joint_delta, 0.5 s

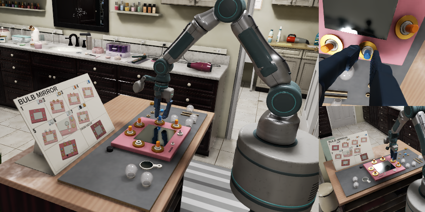R joints -20 34 108 0 36 92, 536 185 79, 5 1 -100, 95 32 5, 27. Torso joints 199. Base. Camera -321 1061 609, 65 -67 -37, -70 -71 6

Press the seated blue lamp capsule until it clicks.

R502498507503520495500 B500500500
